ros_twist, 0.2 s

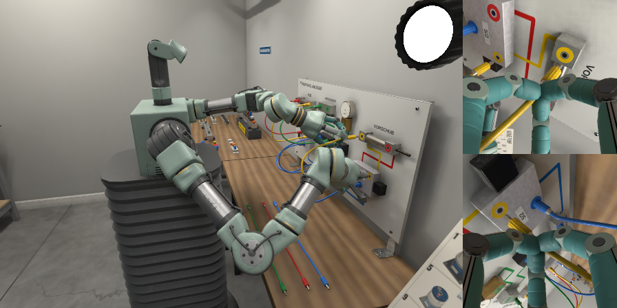R 590 -273 224, 67 54 -51, -73 59 -34, 0, tips 0 -7 134, 7 1 136, -8 0 136. L 595 -214 340, 86 -28 -42, 50 61 61, 0, tips 0 9 133, 8 -3 132, -7 -3 132. Base. Camera 95 -955 610, 16 92 -35, 98 -18 -4

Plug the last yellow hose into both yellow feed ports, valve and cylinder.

right_twist: {linear: {x: 0.000, y: 0.000, z: 0.000}, angular: {x: 0.00, y: 0.00, z: 0.00}}
right_gripper: {position: 0.030}
right_thumb: {thumb_x: 0.000, thumb_y: 0.000, thumb_z: 0.000}
right_index: {index_x: 0.000, index_y: 0.000, index_z: 0.000}
right_middle: {middle_x: 0.000, middle_y: 0.000, middle_z: 0.000}
left_twist: {linear: {x: 0.000, y: 0.000, z: 0.000}, angular: {x: 0.00, y: 0.00, z: 0.00}}
left_gripper: {position: 0.020}
left_thumb: {thumb_x: 0.000, thumb_y: 0.000, thumb_z: 0.000}
left_index: {index_x: 0.000, index_y: 0.000, index_z: 0.000}
left_middle: {middle_x: 0.000, middle_y: 0.000, middle_z: 0.000}
cmd_vel: {linear: {x: 0.000, y: 0.000}, angular: {z: 0.00}}
